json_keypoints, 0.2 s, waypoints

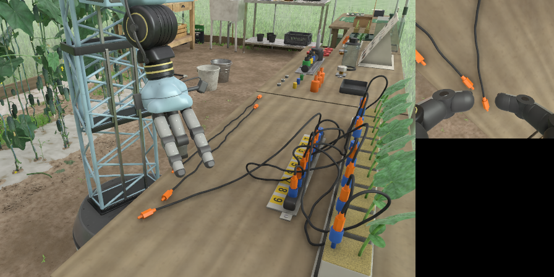R 665 -235 123, 22 1 -97, 93 -31 21, 26, tips 0 -26 158, 30 124 157, 0 24 160, -30 125 157. Base. Camera 1195 -618 495, -66 60 -45, 67 74 1
{"arm": {"points": [638.3, -236.9, 240.5, 643.5, -228.1, 118.7, 686.4, -242.3, 128.3], "thumb": [0.0, -25.8, 157.5], "index": [30.3, 124.3, 156.9], "middle": [0.0, 23.7, 159.9], "ring": [-30.3, 124.7, 157.0]}, "base": [0.0, 0.0, 0.000]}

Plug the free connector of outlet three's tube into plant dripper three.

{"arm": {"points": [649.4, -276.6, 238.6, 645.7, -270.4, 116.7, 690.4, -279.6, 123.6], "thumb": [0.0, -26.6, 157.8], "index": [30.3, 123.8, 157.5], "middle": [0.0, 23.8, 159.8]}, "base": [-0.1, 0.0, 0.000]}
